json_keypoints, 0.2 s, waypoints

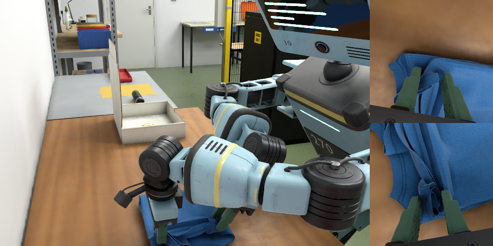R 499 107 48, 37 -21 -91, -8 -98 19, 28. L 645 109 45, 0 -19 -98, -1 -98 19, 29. Base. Camera 779 772 561, -26 -90 -35, -96 28 0
{"right": {"points": [455.1, 132.4, 157.0, 501.1, 131.0, 43.5, 497.1, 83.6, 52.9]}, "left": {"points": [644.8, 131.8, 162.8, 645.1, 84.8, 49.7, 645.5, 132.7, 40.3]}, "base": [0.0, 0.0, 0.000]}

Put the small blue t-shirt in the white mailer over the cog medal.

{"right": {"points": [453.7, 135.8, 158.8, 499.6, 147.2, 45.9, 497.3, 99.0, 50.5]}, "left": {"points": [644.7, 136.1, 164.4, 644.5, 100.2, 47.3, 644.8, 148.8, 42.6]}, "base": [0.0, 0.4, 0.000]}
